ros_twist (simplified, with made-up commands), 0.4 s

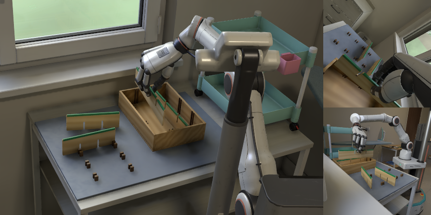R 702 261 916, 22 13 -97, -32 95 5, 0, tips 22 56 176, 34 77 178, 9 77 178, -14 61 79, -31 59 72. Base. Camera -988 450 1945, 83 -12 -54, -8 -99 9

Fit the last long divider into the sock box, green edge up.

twist: {linear: {x: 0.015, y: -0.039, z: -0.028}, angular: {x: 0.02, y: 0.01, z: 0.12}}
gripper: {position: 0.000}
thumb: {thumb_x: 0.000, thumb_y: 0.000, thumb_z: 0.000}
index: {index_x: 0.000, index_y: 0.000, index_z: 0.000}
middle: {middle_x: 0.000, middle_y: 0.000, middle_z: 0.000}
ring: {ring_x: 0.000, ring_y: 0.000, ring_z: 0.000}
little: {little_x: 0.000, little_y: 0.000, little_z: 0.000}
cmd_vel: {linear: {x: 0.000, y: 0.000}, angular: {z: 0.000}}
